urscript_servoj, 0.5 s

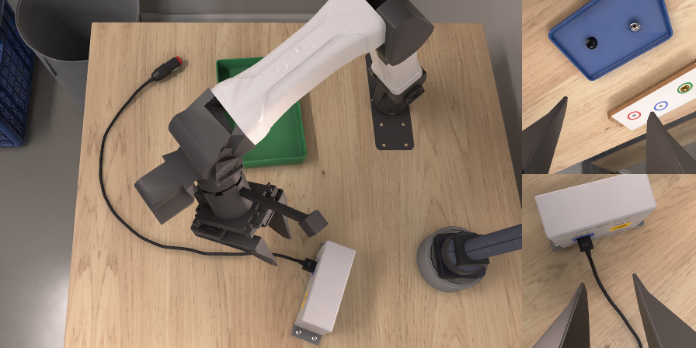R joints 34 25 82 75 62 60, 287 -7 123, -30 37 -88, 47 86 20, 44. L joints 5 -9 116 53 89 -40, 344 299 109, 33 -5 -94, 68 70 21, 75. Camera 355 144 848, -6 -34 -94, -100 4 5
servoj([0.5983, 0.4421, 1.4330, 1.3119, 1.0766, 1.0426]) # right
rq_move(106) # right
servoj([0.0958, -0.1490, 2.0201, 0.9307, 1.5570, -0.7052]) # left
rq_move(0) # left

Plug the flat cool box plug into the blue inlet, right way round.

servoj([0.5926, 0.4377, 1.4292, 1.3119, 1.0766, 1.0426]) # right
